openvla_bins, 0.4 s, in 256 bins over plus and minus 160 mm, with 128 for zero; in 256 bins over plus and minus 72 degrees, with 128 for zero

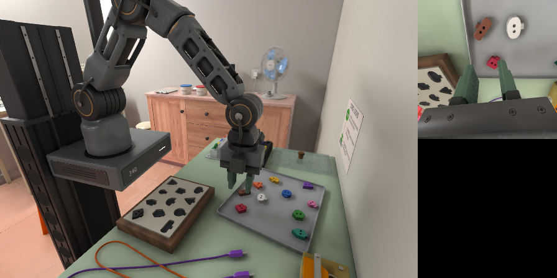R 81 113 519, 1 92 39, 91 15 -38, 33. Base. Camera 377, -2 -92 -39

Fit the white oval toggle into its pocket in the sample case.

170 135 143 128 127 127 88 128 128 128
